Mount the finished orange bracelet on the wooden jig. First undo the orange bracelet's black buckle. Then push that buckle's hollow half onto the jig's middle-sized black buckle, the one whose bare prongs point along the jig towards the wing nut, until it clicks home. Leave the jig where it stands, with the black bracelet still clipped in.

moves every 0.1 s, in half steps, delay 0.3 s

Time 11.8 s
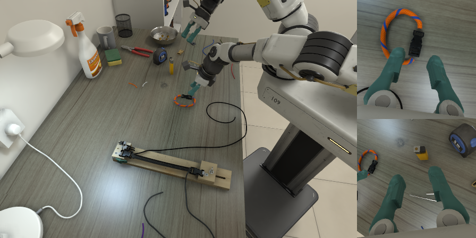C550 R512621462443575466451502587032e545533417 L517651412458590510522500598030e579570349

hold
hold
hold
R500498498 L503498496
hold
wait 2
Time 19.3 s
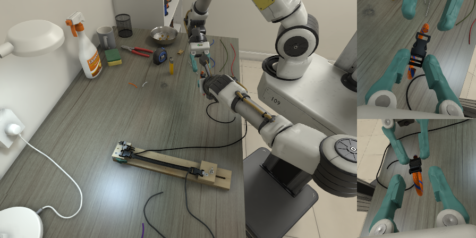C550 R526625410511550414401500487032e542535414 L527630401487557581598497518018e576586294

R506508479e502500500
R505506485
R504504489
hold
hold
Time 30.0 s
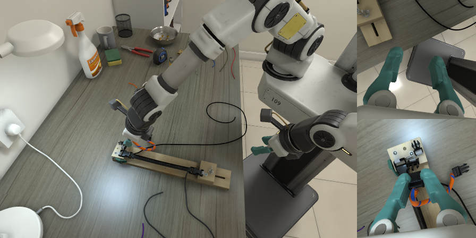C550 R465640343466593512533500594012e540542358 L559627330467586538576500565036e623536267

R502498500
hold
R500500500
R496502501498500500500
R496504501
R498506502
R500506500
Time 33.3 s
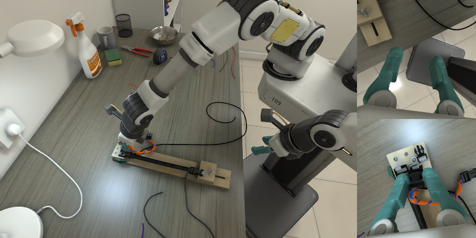C550 R462646343468594511533500594017e536548358 L559627330467586538576500565036e623536267

R500504502
hold
hold
R500498502
hold
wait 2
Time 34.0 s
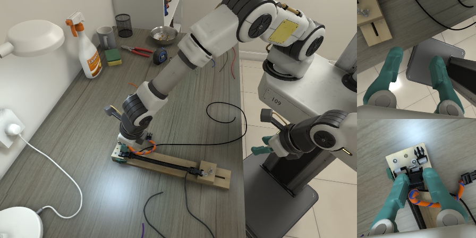C550 R462647343468594511533500594018e536549359 L559627330467586538576500565036e623537267

hold
R502500500500500500510
hold
hold
hold
R504494501
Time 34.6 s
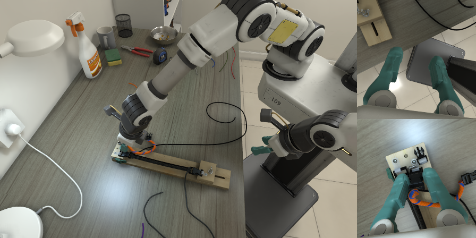C550 R462647343468594511533500594026e536548359 L559627330467586538576500565036e623536267

R506486501
R510476500
R513466496
R515454495502500502500
R515442497501500506500
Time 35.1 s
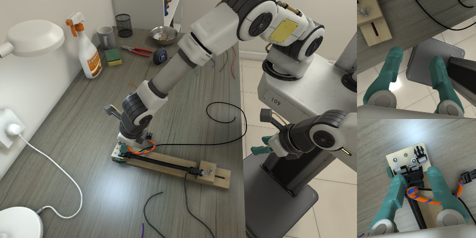C550 R462645343468594511533500594028e537547359 L559627330467586538576500565036e624536267

R515436497503500509500
R513434498503500507500
R509442497503500507500
R504454499503500507500
R502468500503500507500
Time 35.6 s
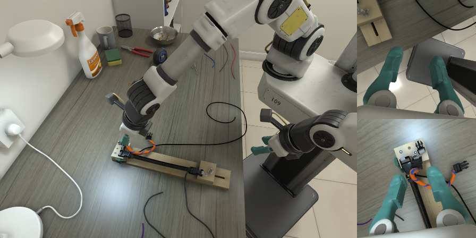C550 R465631342464592512533500595028e544537359 L559627330467586538576500565036e623536267

hold
hold
hold
R502498500
hold
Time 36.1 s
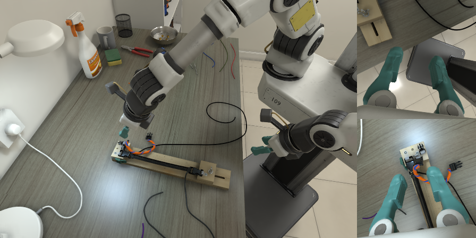C550 R466624342460591514533500595028e548534359 L559627330467586538576500565036e623537267

hold
hold
hold
hold
hold
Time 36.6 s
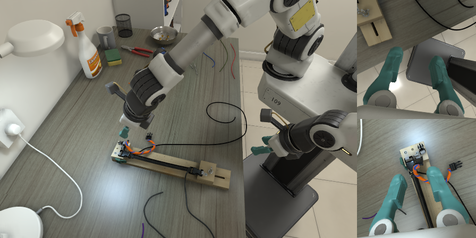C550 R466624342460591514533500595028e548534359 L559627330467586538576500565036e623536267

hold
hold
hold
hold
hold
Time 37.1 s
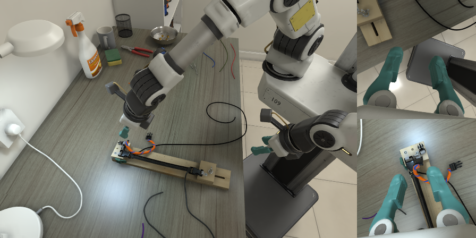C550 R466624342460591514533500595028e548534359 L559627330467586538576500565036e623536267

done
